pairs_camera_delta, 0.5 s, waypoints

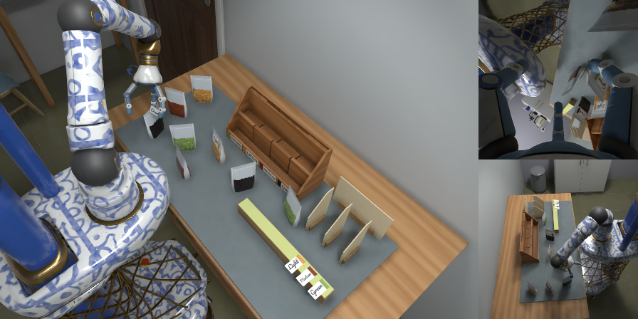R -306 -164 1223, -9 95 31, 90 -5 43, 103, tips 0 -58 147, 52 29 147, -52 30 147. Base. Camera 1078, 0 -61 -79

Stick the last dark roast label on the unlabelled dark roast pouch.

position x=+0 y=+1 z=-1 rotation rx=+0.2 ry=+0.0 rz=+0.0 grip=-1 thumb thumb_x=+0 thumb_y=+0 thumb_z=+0 index index_x=+0 index_y=+0 index_z=+0 middle middle_x=+1 middle_y=+0 middle_z=+0 | base forward=-1 left=-1 turn_left=+0.0
